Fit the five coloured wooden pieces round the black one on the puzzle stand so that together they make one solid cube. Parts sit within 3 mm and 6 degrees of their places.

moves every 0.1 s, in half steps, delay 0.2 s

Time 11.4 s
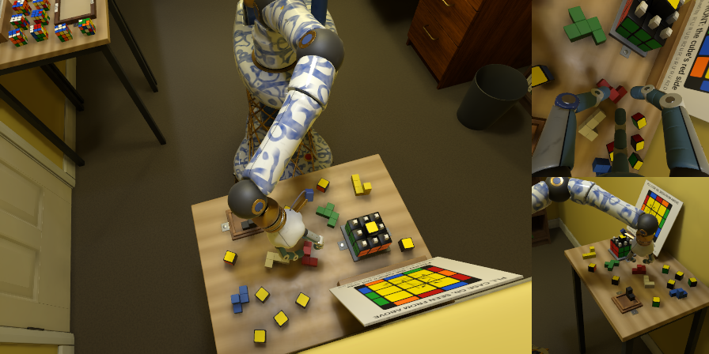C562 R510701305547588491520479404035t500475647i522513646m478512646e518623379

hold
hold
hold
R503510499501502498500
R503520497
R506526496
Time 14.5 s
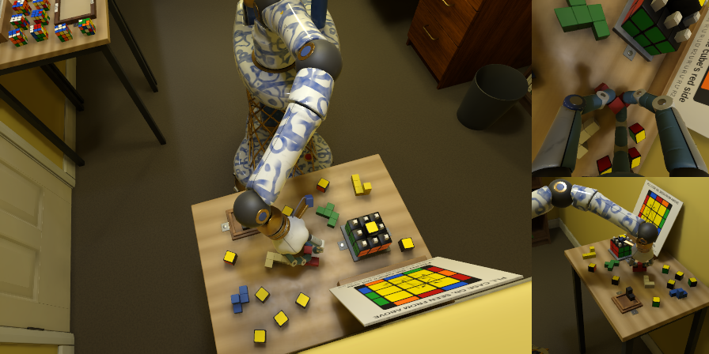C562 R512707304549586490526475407016t500483646i511507644m485510646e518628378

hold
R500494500
hold
hold
R495484502500504500500
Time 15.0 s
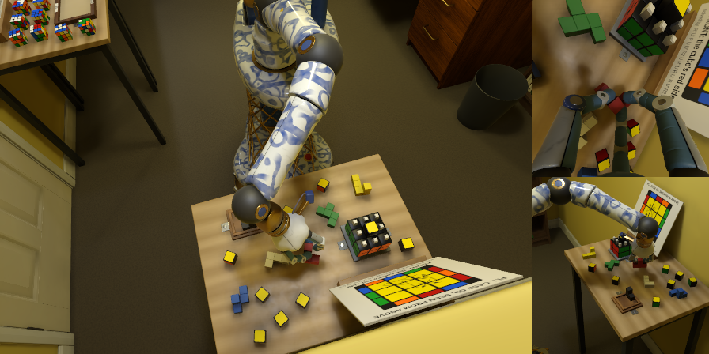C562 R512703304549586491526475407016t500483646i511507644m485510646e518626379

R490468507500508500500
R477458516500518500500
R464454526500530500500
R450458533500540500500m503493498
R443466540502544501500
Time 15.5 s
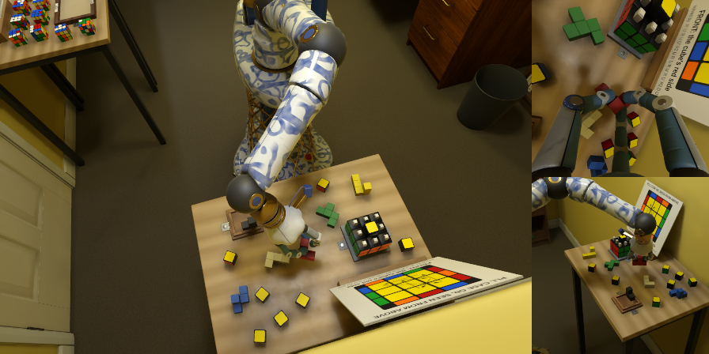C562 R509697306548586486517475405016t500483646i511507644m485510646e519621380

R437478542502546501500
R437484544502546501500
R437490544502546501500
R437496544502546501500
R437502544503546499500
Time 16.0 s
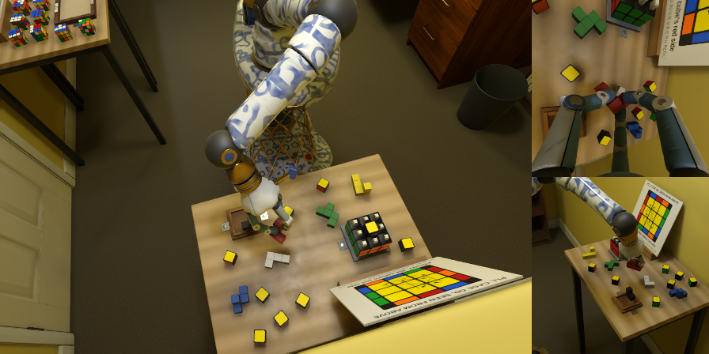C562 R493690316539586468477476406017t500483646i511507644m484509647e524609388

R435506543503546499500
R435516543502546501500
R437524542502546501500
R449532536502540501500
R458540530502534501500
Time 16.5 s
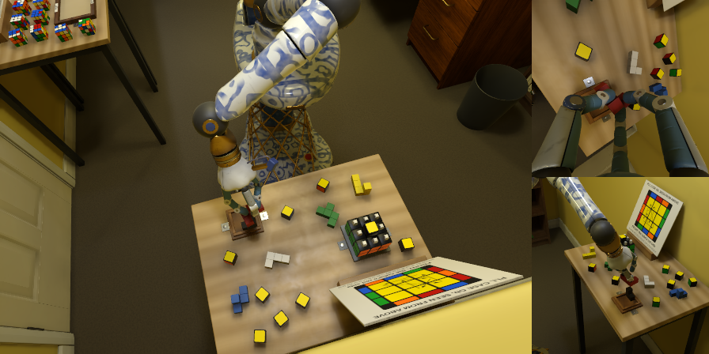C562 R476692327523587456441477423017t500483646i511507644m484509647e525604392

R472540518502522501500
R487532510
R495518502
Rm505495497
hold
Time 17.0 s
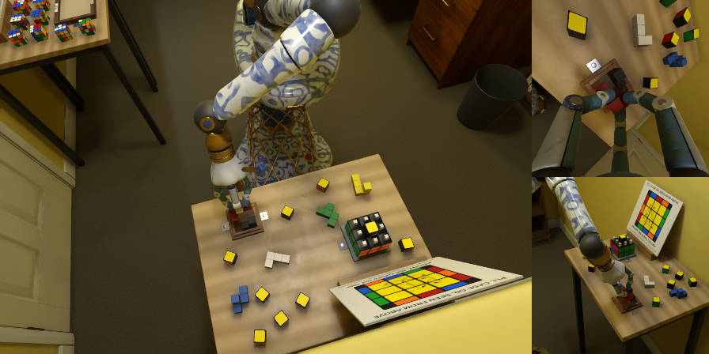C562 R468701332514587453426478437017t500483646i511507644m484509647e525607389

hold
hold
R503504499498498504500
R505510498499496508500
R503512497499498508500
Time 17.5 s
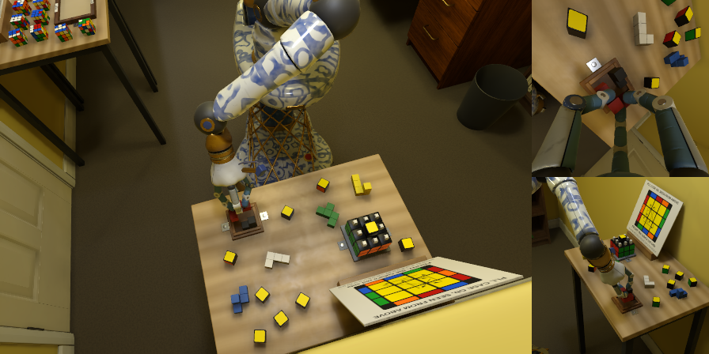C562 R468702332514587453426477437017t500483646i511507644m484510646e525608389

R500510500
R500508500
R502508501
R505510498499500506500
R505510498498500510500
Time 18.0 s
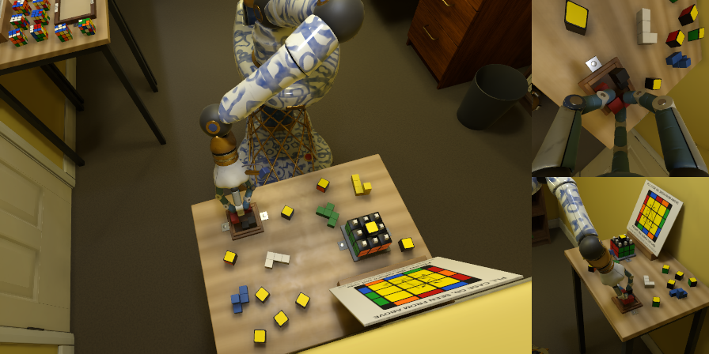C562 R468704331511587452428474436017t500483646i511507644m484510646e527610389

R505506498
hold
hold
hold
R500502500499498502500
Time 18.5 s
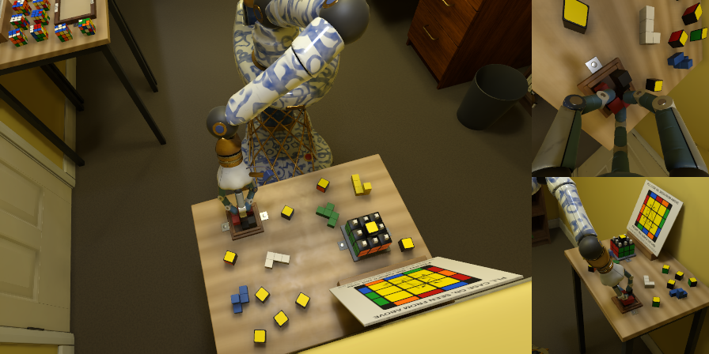C562 R469706331507587451429470436017t500483646i511507644m484510646e530611389

R500506500
R500508500
R499506502
R501504503
R504502502
R504500500
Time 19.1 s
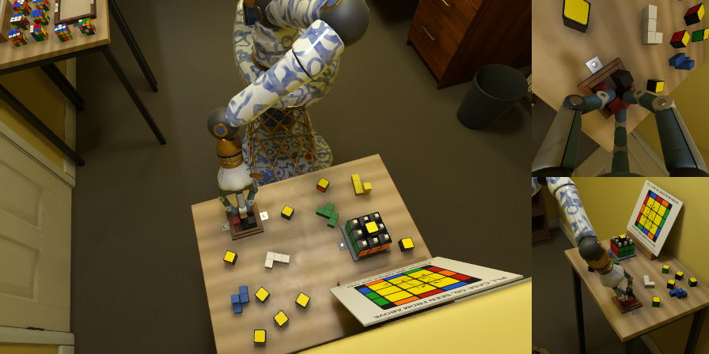C562 R469707331507587451430469436017t500483646i511507644m484510646e530612389

R504500502
R502500501499500497500
R498502499501500494500
R496504498501500492500
R496504500501500492500
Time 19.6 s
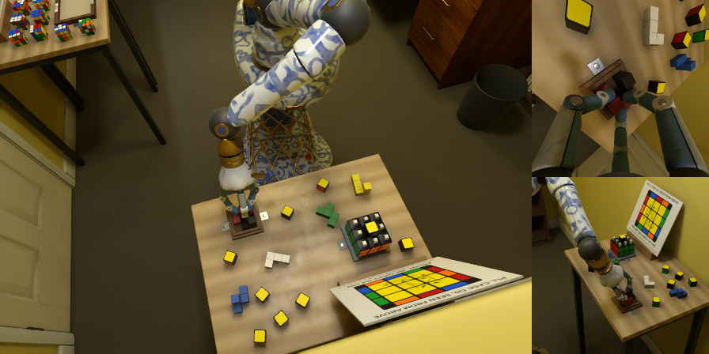C562 R470708331507587451430469436016t500483646i511507644m484510646e530612389

R495502502
R497502503
R498502504
R499504502
hold
